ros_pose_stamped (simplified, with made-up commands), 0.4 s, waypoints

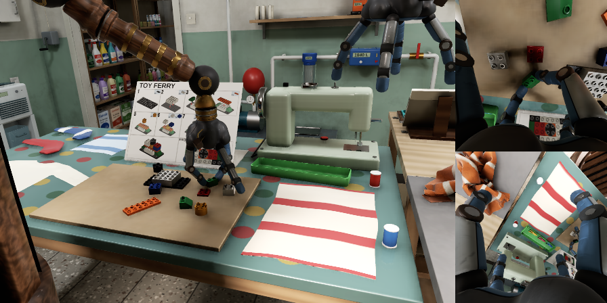R 648 -363 1102, 0 0 -100, 0 100 0, 195, tips 0 -110 179, 109 0 179, 0 109 179, -109 0 179. L 609 83 796, 0 0 -100, -91 42 0, 31, tips 0 26 179, 146 0 158, 0 -25 179, -143 0 160. Camera -168 -441 1225, 81 48 -35, 49 -87 -5
right_pose: {position: {x: 0.6477, y: -0.3630, z: 1.1021}, orientation: {x: 0.000, y: -1.000, z: 0.000, w: 0.001}}
right_gripper: {position: 0.1954}
right_thumb: {thumb_x: 0.0000, thumb_y: -0.1096, thumb_z: 0.1789}
right_index: {index_x: 0.1094, index_y: 0.0000, index_z: 0.1790}
right_middle: {middle_x: 0.0000, middle_y: 0.1094, middle_z: 0.1790}
right_ring: {ring_x: -0.1094, ring_y: 0.0000, ring_z: 0.1790}
left_pose: {position: {x: 0.6094, y: 0.0829, z: 0.7959}, orientation: {x: -0.539, y: 0.842, z: 0.001, w: 0.001}}
left_gripper: {position: 0.0312}
left_thumb: {thumb_x: 0.0000, thumb_y: 0.0257, thumb_z: 0.1786}
left_index: {index_x: 0.1460, index_y: 0.0000, index_z: 0.1576}
left_middle: {middle_x: 0.0001, middle_y: -0.0251, middle_z: 0.1785}
left_ring: {ring_x: -0.1432, ring_y: 0.0000, ring_z: 0.1601}

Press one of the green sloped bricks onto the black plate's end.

right_pose: {position: {x: 0.6478, y: -0.3627, z: 1.1020}, orientation: {x: -0.001, y: -1.000, z: 0.000, w: 0.001}}
left_pose: {position: {x: 0.6087, y: 0.0853, z: 0.8049}, orientation: {x: -0.543, y: 0.840, z: 0.001, w: 0.001}}
left_gripper: {position: 0.0118}
left_thumb: {thumb_x: 0.0000, thumb_y: 0.0133, thumb_z: 0.1718}
left_index: {index_x: 0.1371, index_y: 0.0000, index_z: 0.1642}
left_middle: {middle_x: 0.0001, middle_y: -0.0064, middle_z: 0.1690}
left_ring: {ring_x: -0.1385, ring_y: 0.0000, ring_z: 0.1640}
